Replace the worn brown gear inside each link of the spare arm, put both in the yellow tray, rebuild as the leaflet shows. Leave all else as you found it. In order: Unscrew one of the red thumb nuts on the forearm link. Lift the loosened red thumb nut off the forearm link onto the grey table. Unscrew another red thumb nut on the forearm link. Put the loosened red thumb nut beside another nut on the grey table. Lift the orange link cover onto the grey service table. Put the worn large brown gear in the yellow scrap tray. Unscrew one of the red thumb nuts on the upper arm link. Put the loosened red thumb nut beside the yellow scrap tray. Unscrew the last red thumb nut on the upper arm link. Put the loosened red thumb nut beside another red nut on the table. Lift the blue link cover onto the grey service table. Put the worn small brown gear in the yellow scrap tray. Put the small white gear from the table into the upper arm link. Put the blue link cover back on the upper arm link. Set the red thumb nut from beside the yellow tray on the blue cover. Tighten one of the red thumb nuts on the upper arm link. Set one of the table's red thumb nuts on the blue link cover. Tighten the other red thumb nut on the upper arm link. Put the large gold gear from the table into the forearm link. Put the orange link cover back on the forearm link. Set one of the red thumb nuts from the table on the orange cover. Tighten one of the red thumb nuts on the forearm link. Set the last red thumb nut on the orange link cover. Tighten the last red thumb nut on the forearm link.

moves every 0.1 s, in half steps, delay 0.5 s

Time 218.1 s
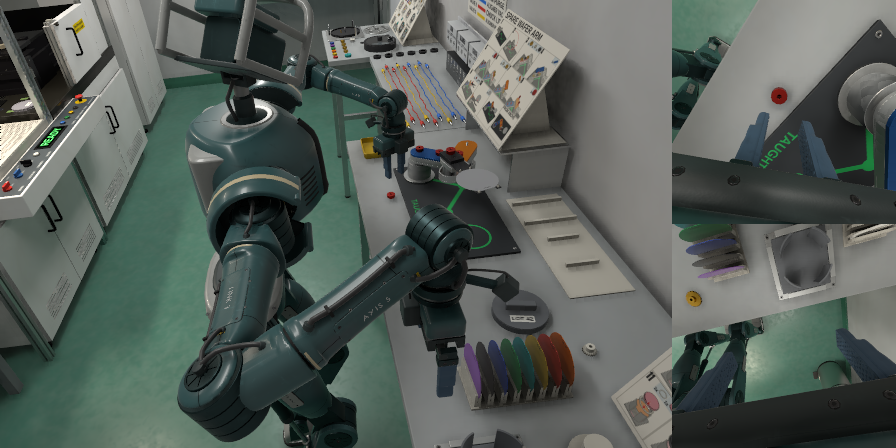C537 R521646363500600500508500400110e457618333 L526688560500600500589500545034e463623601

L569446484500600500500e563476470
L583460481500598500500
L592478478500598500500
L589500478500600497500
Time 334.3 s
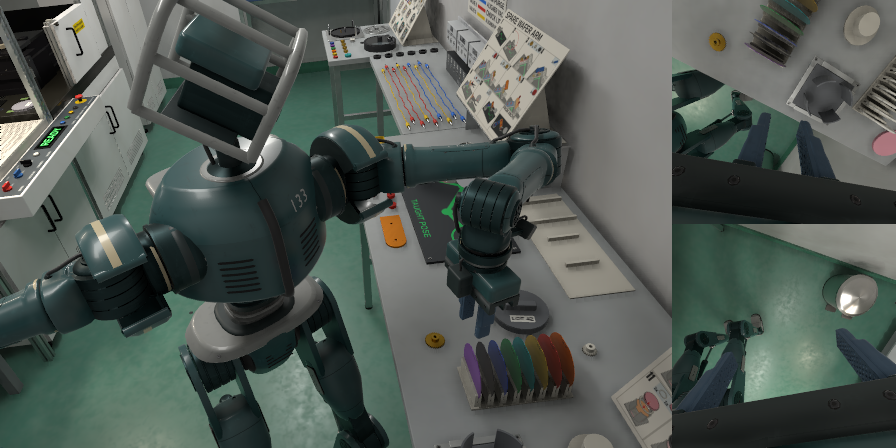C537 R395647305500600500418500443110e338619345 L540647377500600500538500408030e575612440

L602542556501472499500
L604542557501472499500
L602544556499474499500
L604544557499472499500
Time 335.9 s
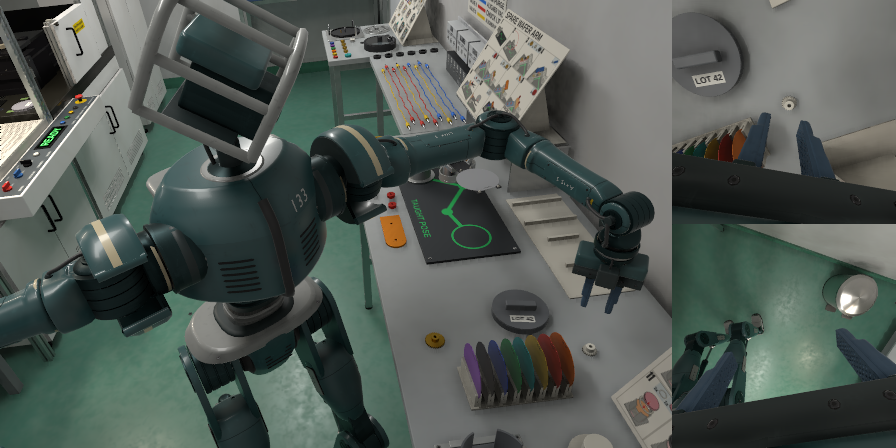C537 R395646305500600500418500443110e338619345 L607683415500600500588500452030e570622481

L504530484e508502483
L506554480e508506477
L507568482
L503580489
L501578496
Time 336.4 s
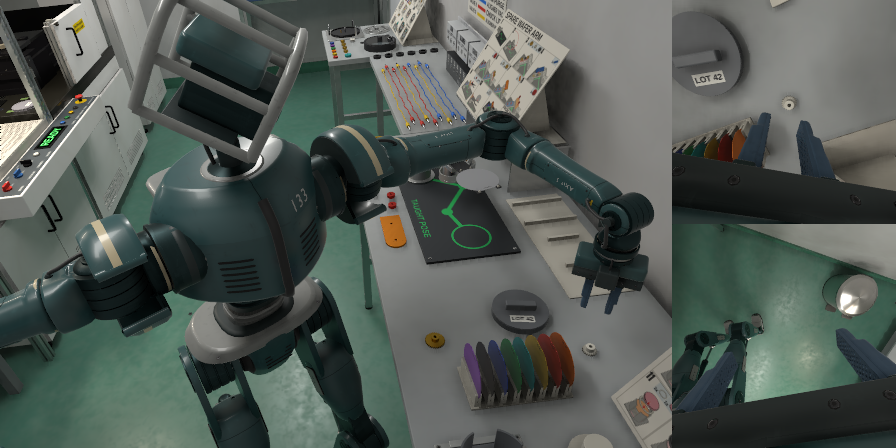C537 R395646305500600500418500443110e338619345 L607683415500600500588500452030e570622480

L500562500
L499544501
L500526500
L500510500499498499481
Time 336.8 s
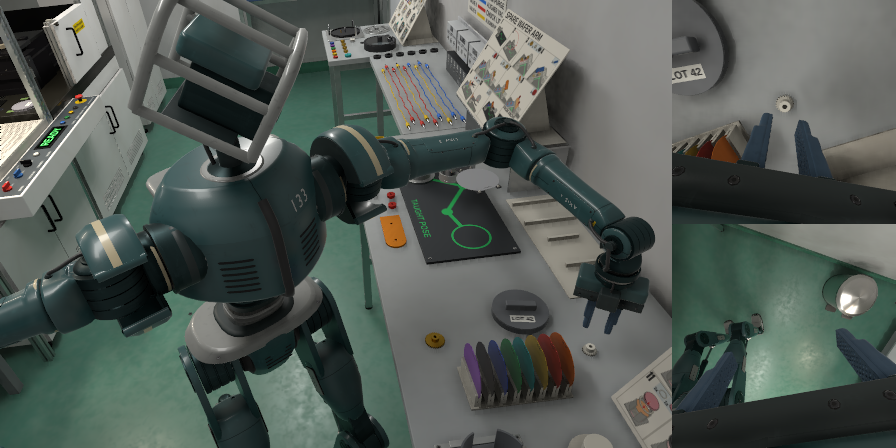C537 R395646305500600500418500443110e338619345 L609695411499600500588501452026e572624476

L500502500
L501500501500500500500
hold
L500498500
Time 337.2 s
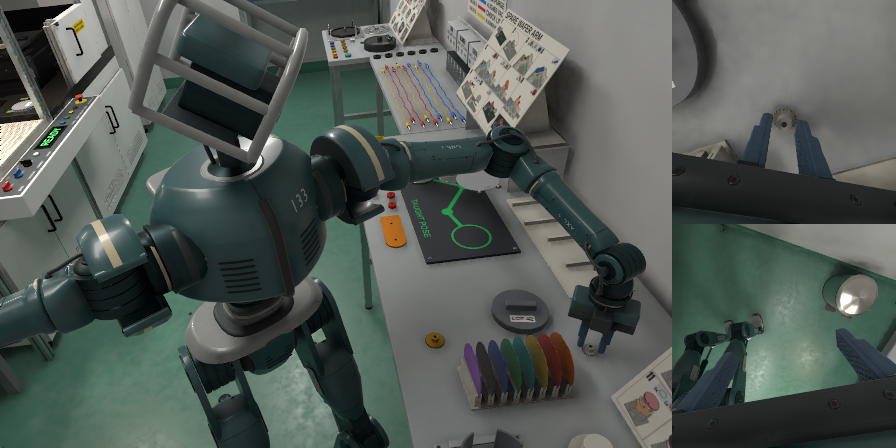C537 R395646305500600500418500443110e338619345 L608708411499600500588501452026e573628472

L500482500
L500458500500502500500
L497424497500510500500
L489400494500518500500
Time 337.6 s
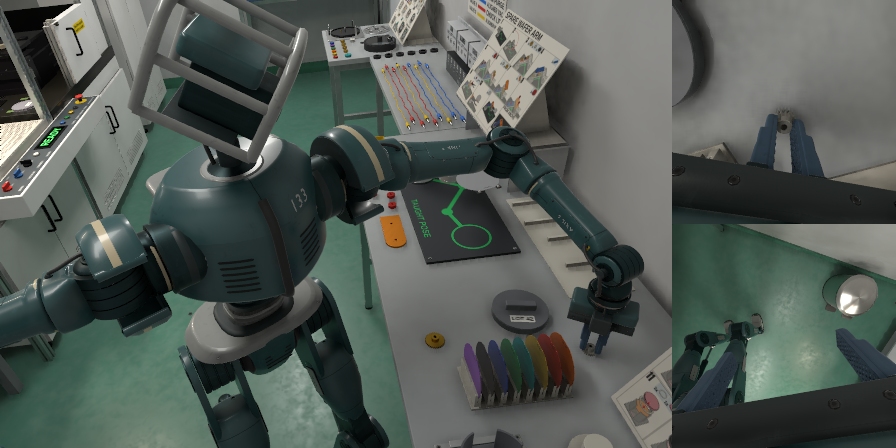C537 R395646305500600500418500443110e338619345 L609708411500600500588500452016e572628472

L476388487500522500500
L462388482500524500500
L445398474501526501500
L430410465501524501500
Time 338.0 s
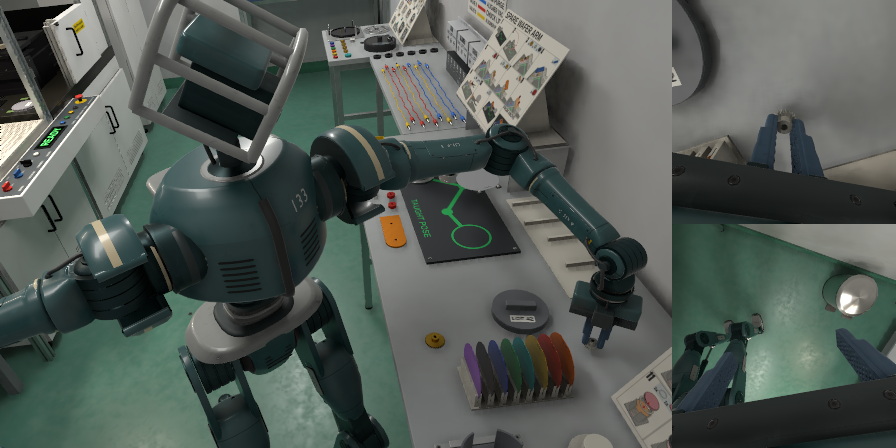C537 R395646305500600500418500443110e338619345 L609702411500600500587500451016e572627473

L418424458501524501500e508484483
L409434455501522501500e510486476
L404442453500522500500e511488466
L401448453500522500500e510488456
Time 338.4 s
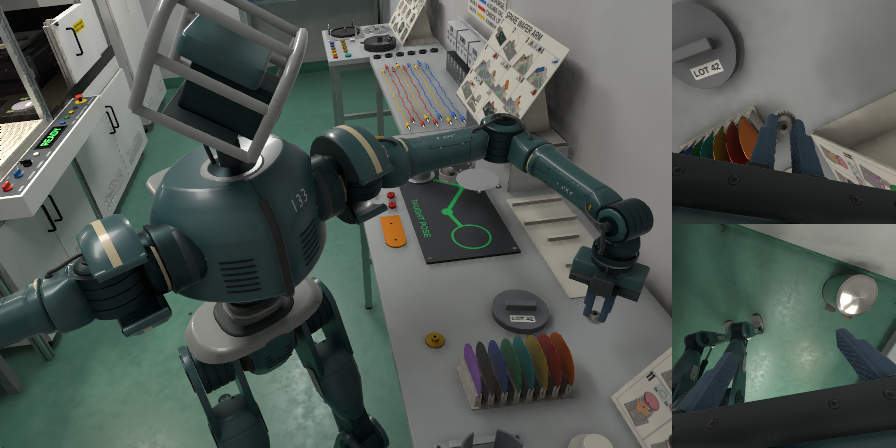C537 R395646305500600500418500443110e338619345 L602679408500600499578499438016e571622477

L398452450500524503500e512484448
L398458450500522503500e512484436
L398464450501522501500
L395468450501522501500
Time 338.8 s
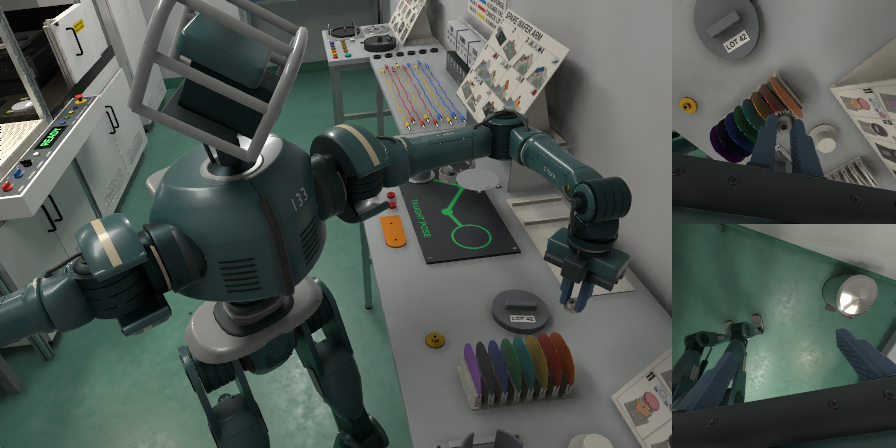C537 R395646305500600500418500443110e338618345 L585663399500600500566500425016e573619474

L395472450499522501500
L404476453499520501500
L425482462499514501500
L449488475499510501500
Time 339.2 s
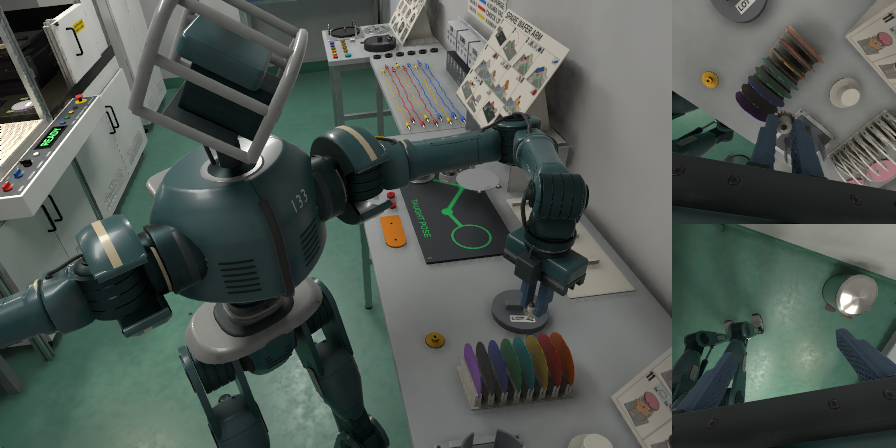C537 R395646305500600500418500443110e338619345 L563653389500600500553500415016e575616463

L476496490
hold
L500500500
hold
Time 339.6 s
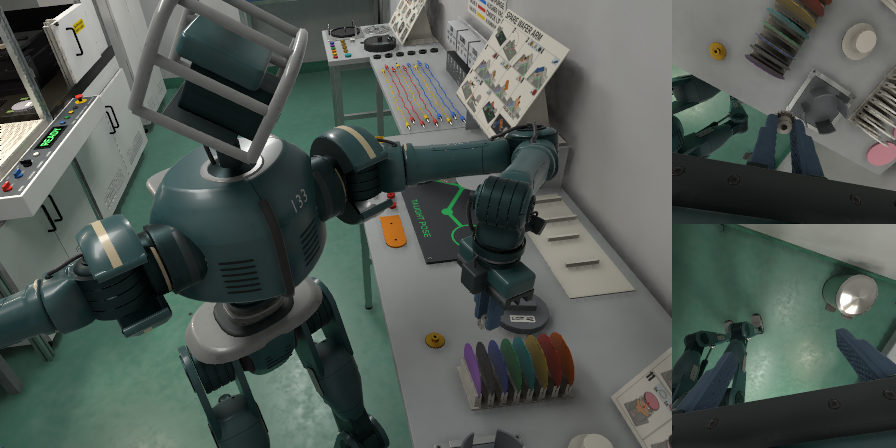C537 R395646305500600500418500443110e338619345 L542647378500600500539500408016e576613445

hold
hold
B500501502
B499502509
B497504518
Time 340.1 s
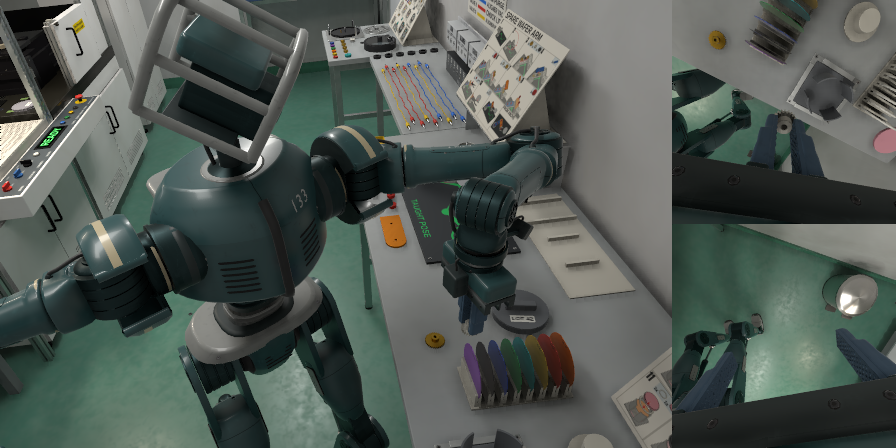C537 R395646305500600500418500443110e338619345 L537646376500600499537499407016e575612439

B496506527
B494509536
B493510545
B492512553
B491514560
